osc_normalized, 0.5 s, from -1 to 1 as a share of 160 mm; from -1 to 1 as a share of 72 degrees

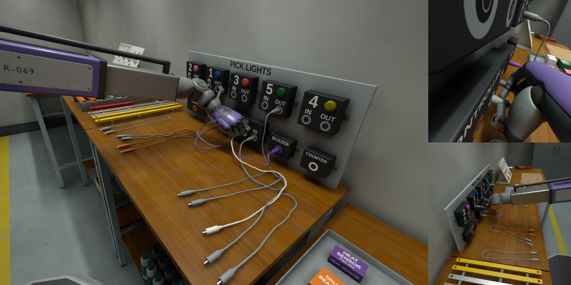R 803 -173 53, 45 -20 -87, -3 -98 20, 0, tips 15 38 104, 19 58 104, 7 33 70, -8 28 64, -17 31 56. Base. Camera 232 -633 390, 61 65 -46, 75 -66 6

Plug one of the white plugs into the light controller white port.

[-0.049, -0.017, 0.008, 0.000, 0.000, 0.000, 1.00, 0.000, 0.000, 0.000, 0.000, 0.000, 0.000, 0.000, 0.000, 0.000, 0.000, 0.000, 0.000, 0.000, 0.000, 0.000, 0.000, 0.000, 0.000]
